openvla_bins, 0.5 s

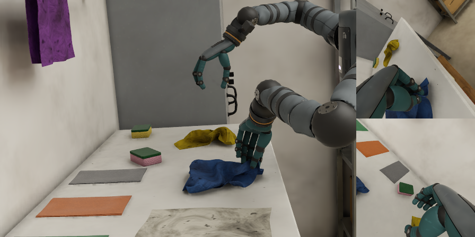R 104 -102 1413, 1 98 19, -100 2 -6, 46, tips 14 16 124, 21 77 125, 4 77 125, -12 78 121, -28 80 109. L 193 112 1203, -19 96 22, -11 20 -97, 0, tips 12 -41 125, 25 -50 126, 2 -52 128, -12 -47 121, -28 -49 109. Camera 401, -8 -98 -19

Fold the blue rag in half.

128 128 128 128 128 128 122 128 128 128 128 128 128 128 128 128 128 128 128 128 128 128 130 130 128 128 128 128 0 128 128 128 128 129 128 128 128 128 128 128 128 128 128 128
